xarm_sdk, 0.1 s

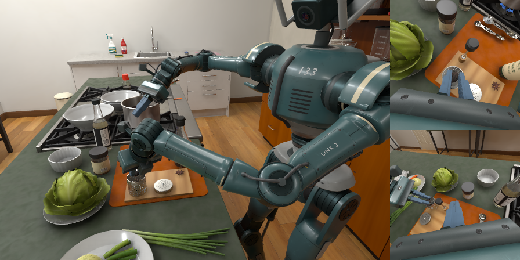R 535 -249 205, 72 31 -62, 39 -92 -1, 0. L 578 -75 90, 13 -56 -82, -97 -23 0, 16. Base. Camera 628 543 513, -33 -84 -44, -93 37 -1
right.set_servo_cartesian([534.9, -249.0, 204.6, -179.4, -51.6, 22.7])
right.set_gripper_position(0)
left.set_servo_cartesian([577.8, -75.4, 90.4, -179.9, -35.1, -76.8])
left.set_gripper_position(123)
base.move(0.0, 0.0, 0.0)

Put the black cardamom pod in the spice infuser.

right.set_servo_cartesian([534.9, -249.1, 204.5, -179.4, -51.6, 22.6])
left.set_servo_cartesian([577.8, -76.4, 76.4, -179.8, -35.1, -76.9])
left.set_gripper_position(103)
base.move(-0.1, 0.0, 0.0)
